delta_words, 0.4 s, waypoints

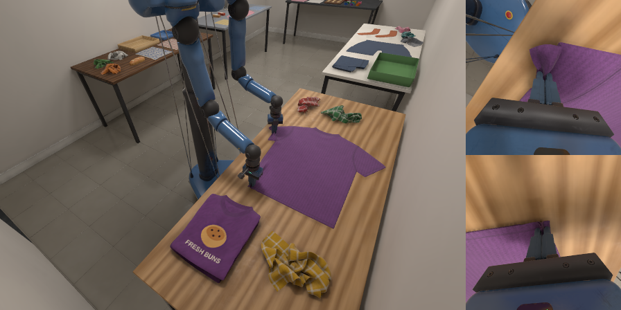R 68 983 823, 0 100 0, -84 0 54, 5. L 240 983 1271, 1 100 0, 100 -1 -2, 6. Base. Camera 1798, -3 68 73, 100 4 0

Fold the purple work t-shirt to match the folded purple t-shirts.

R left 15 up 10 away 10 tipaway 0 open 2 L left 15 up 15 away 10 tipaway 0 open 1 B500500500
